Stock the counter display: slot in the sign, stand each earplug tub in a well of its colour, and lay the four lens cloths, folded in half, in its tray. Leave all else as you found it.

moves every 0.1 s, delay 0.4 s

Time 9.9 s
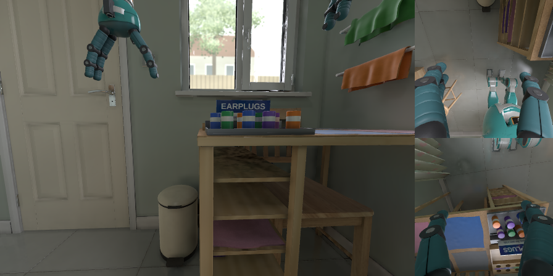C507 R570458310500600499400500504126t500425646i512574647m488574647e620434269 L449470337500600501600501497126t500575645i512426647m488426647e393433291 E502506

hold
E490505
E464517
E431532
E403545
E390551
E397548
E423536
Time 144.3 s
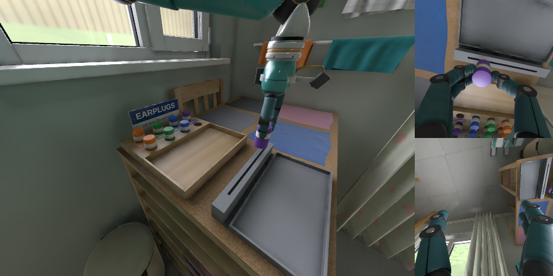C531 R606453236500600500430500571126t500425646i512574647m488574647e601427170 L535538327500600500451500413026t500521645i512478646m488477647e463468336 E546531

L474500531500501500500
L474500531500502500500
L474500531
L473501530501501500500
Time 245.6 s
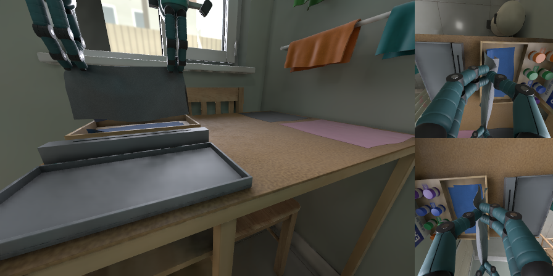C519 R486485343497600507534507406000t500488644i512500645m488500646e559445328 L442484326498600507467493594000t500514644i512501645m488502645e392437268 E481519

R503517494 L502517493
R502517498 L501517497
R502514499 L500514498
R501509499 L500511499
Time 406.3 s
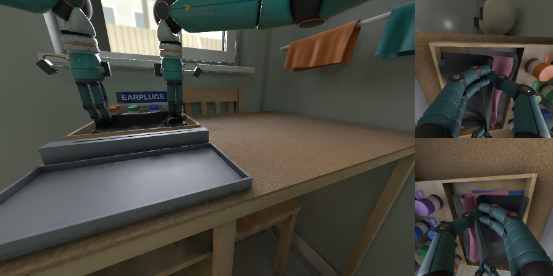C519 R479515363495599514533515407000t500487643i512499645m488499644e552458330 L435514347494599515467484593000t500516644i512504645m488504644e395459276 E481519

R496503508 L497503506501500501500
R497502508501500500500 L498503506502500500500
R498502507501500501500 L498502505
R498502505501500501500 L498501504
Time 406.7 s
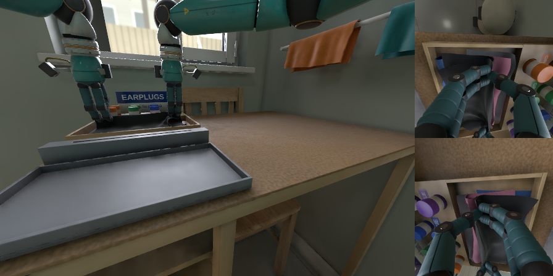C519 R478515366494599515533516407000t500487643i512499645m488499644e550458330 L434515349495599515467484593000t500516644i512504645m488504644e396459277 E481519

R498501504 L499501503
R499501503501500500500 L499501502
hold
R500500501
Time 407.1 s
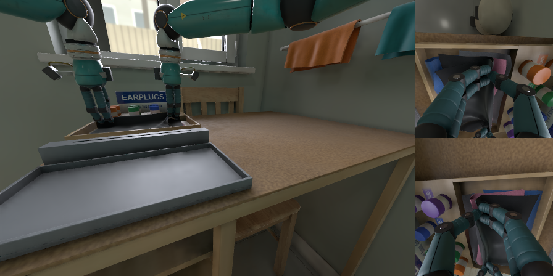C519 R477516369494598517533518407000t500487643i512499645m488499644e548459330 L433516351494598517467482593000t500516644i512504645m488504644e396460277 E481519

hold
hold
Rt500514494m500489495 L500500501
Rt500509496i500497497m500497497 L499500502t500490496i500502497m500502497
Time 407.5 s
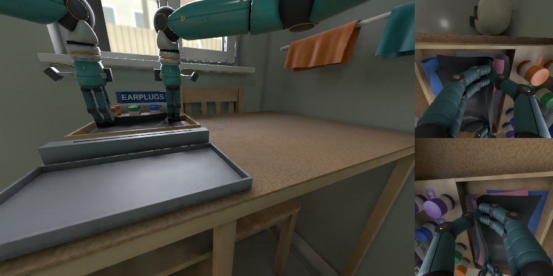C519 R476517371494598518533519407000t500487643i512499645m488499644e547459330 L432517352494598517467482593000t500516644i512504645m488504644e397460277 E481519

R500500501t500499500i500510501m500510501 L499500503t500498500i500488501m500487501
Rt500493502i500519502m500519502 L499500503t500504502i500480502m500480502
Rt500490502i500519502m500520502 L499500503t500507502i500478502m500478502
Rt500493502i500513501m500513501 L499500502i500485502m500485502
Ri500505501 L499500502i500493501m500493501
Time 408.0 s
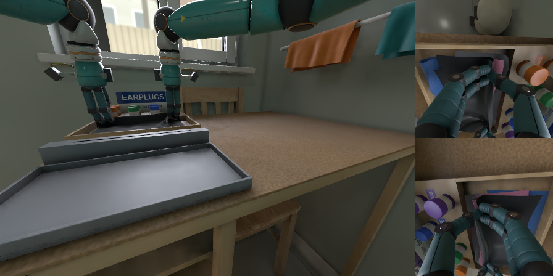C519 R476517371493598518533519407000t500488643i512501645m488500645e547459330 L432517353494598517467482593000t500515643i512502644m488503644e397460278 E481519

Ri500501500m500501500 L499500503
R500500501 L499500503
L500500502
R499497500 L500497501
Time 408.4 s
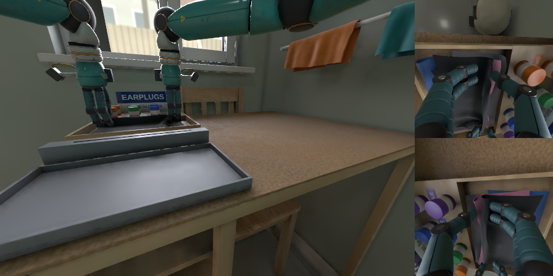C519 R476517371493598518533519407023t500479645i512520646m488519646e547459330 L432517354494598517467482593023t500521645i512481647m488481647e398461278 E481519

R499494500 L500494501
R500491500 L500491500
R501490500 L500490500
R500489500 L500489500
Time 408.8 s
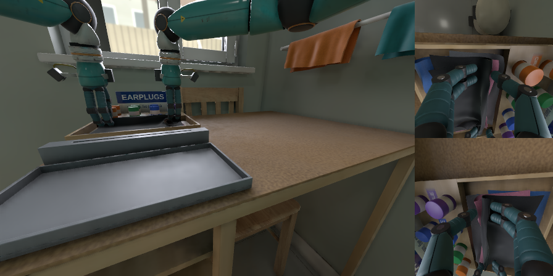C519 R476517371494598518533519407023t500479646i512520646m488520646e547459330 L432517355494598517467482593024t500521645i512480647m488480647e398461279 E481519

R500489500 L500489500
R500491500 L500491500
R500493500 L500493500
R500494500 L500495500
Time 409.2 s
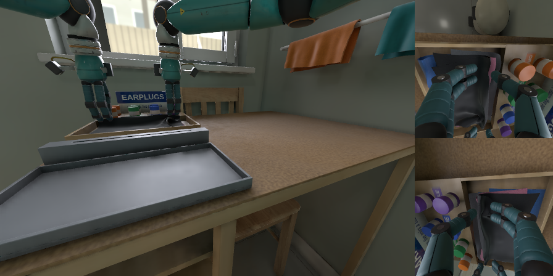C519 R476513371493598518533519407023t500479646i512520646m488520646e547458329 L431513355494598517467482593024t500521645i512480647m488480647e399459279 E481519

R500496500 L500496500
hold
R500500500
hold
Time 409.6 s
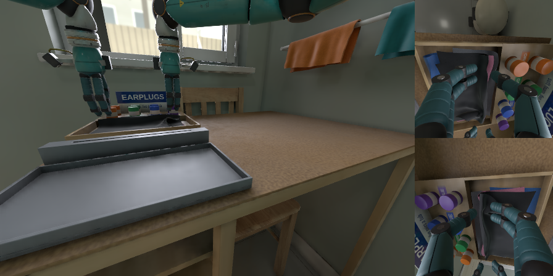C519 R476509371493598518533519407023t500479646i512520646m488520646e547456329 L432509355494598517467482593024t500521645i512480647m488480647e399457279 E481519

hold
R502500498499500502500t500506500i500495500m500496500 L502500499
R503500496497500504500 L504500497501500501500
R505501494496500507500i500495500m500496500 L507501494
R506501492496500509500t500503499i500498500 L509501493
R508501491495500511500t500509496i500494498m500494498 L511502491501500500500
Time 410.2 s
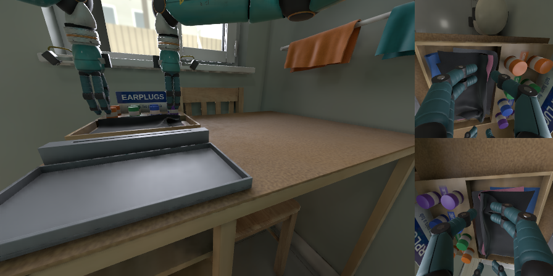C519 R476508371493598518533519407023t500479646i512520646m488520646e547455329 L432508355494598517467482593024t500521645i512480647m488480647e399457279 E481519

R509502490494499512500t500501500i500499500m500498500 L512502490
R509502489493499512500t500498501 L511502491501500500500
R508501490494500511500i500502501 L511502492
R507501492495500509500e522505498 L510501492
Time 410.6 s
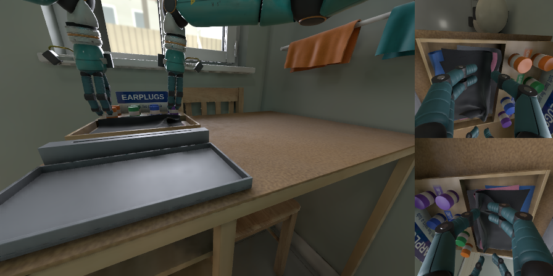C519 R478509368484598513531517406013t500485645i512514646m488516646e554457330 L434509353493598518467480592024t500521645i512480647m488480647e398456278 E481519

R505502493496499508500e517504498 L508501493500500500500
R504501495497499506500t500499500 L506501496
R503500496497500504500 L504501497
L502501498500500500500
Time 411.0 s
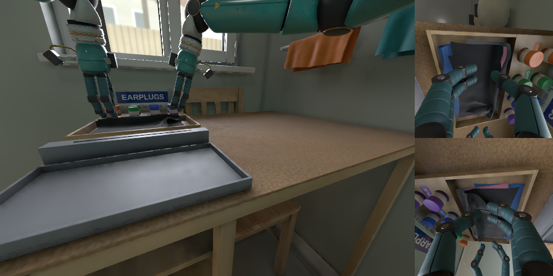C519 R481509363467594505528515405010t500486645i512513646m488514646e567461330 L439509349493598520467478592024t500521645i512480647m488480647e397457277 E481519

hold
hold
R498501499
R495501499
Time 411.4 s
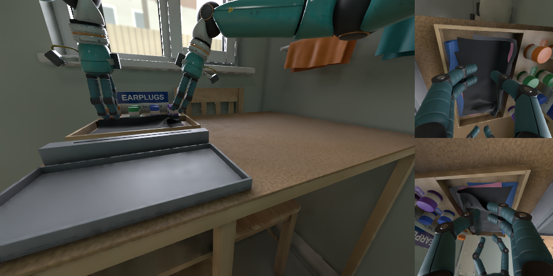C519 R483510361458591500528513405011t500485645i512514646m488514646e573463329 L442510347493598521467478592024t500521645i512480647m488480647e397457277 E481519

R492500498500500499500
R491500498501500499500
R489500498501500498500 L499501500
R487501497501500498500
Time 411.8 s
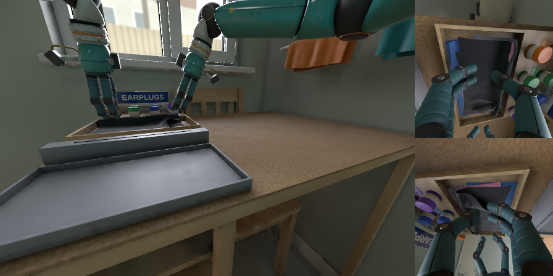C519 R477512358458591499529512405012t500485645i512514646m488514646e569465327 L437512343492598521466478591024t500521645i512480647m488480647e393459273 E481519

R486501497501500498500
R486501497 L499500501
R487500497501500498500
R487500497501500498500 L499500500
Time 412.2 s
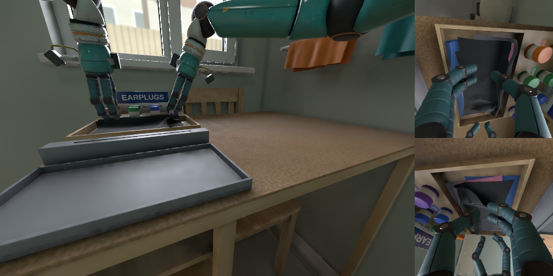C519 R473512357459591499530512405012t500485645i512514646m488514646e565465328 L437512343492598521466478591024t500521645i512480647m488480647e393459273 E481519

R487500497501500498500
R487501497 L499501500
R486501496501500498500
R487501497 L499501500
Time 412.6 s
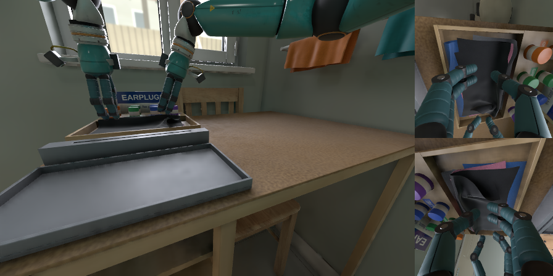C519 R467512355462592500530513406012t500485645i512514646m488514646e558464328 L437512343492598521466478591024t500521645i512480647m488480647e393459273 E481519

R488504498500500499500 L499503500
R491507498500500499500 L499506501
R494510500 L499510501
R496512500 L499512500
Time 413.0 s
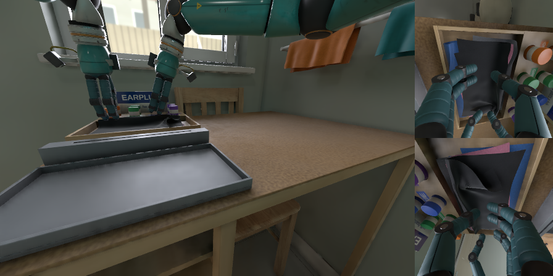C519 R466511357465594502529513405012t500485645i512514646m488514646e556462330 L441510347493598521467478592024t500521645i512480647m488480647e396457277 E481519

R499513500 L499512499
R500511501 L499510500
R500509500 L499508500
R499507500 L500506500
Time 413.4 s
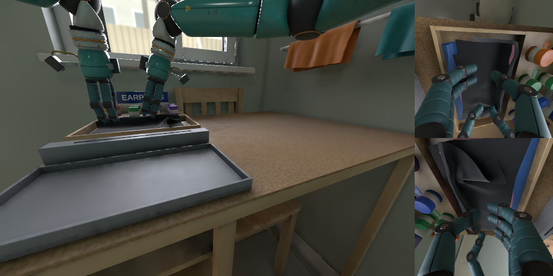C519 R457515353466594502531513406012t500485645i512514646m488514646e547465328 L436515343492598521466478591024t500521645i512480647m488480647e393460272 E481519

R499505500 L500505500
R500503500 L500503500
hold
hold
